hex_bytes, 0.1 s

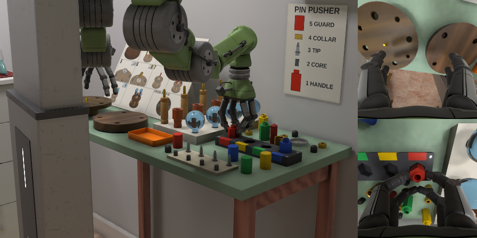R 173 400 1430, 0 100 0, -69 0 72, 24, tips 18 -19 146, 18 21 146, -18 6 141, -18 -6 141. L -283 338 1710, 0 100 0, 77 0 -64, 126, tips 18 74 147, 18 -74 147, -18 -74 147, -18 74 147. Base. Camera 448, 0 25 97, 100 0 0

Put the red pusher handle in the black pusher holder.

8077FE7F7800800800C8A8007F08018008118018008148058007EC805800800800800800800000800800800800800800800800800800800800800800800
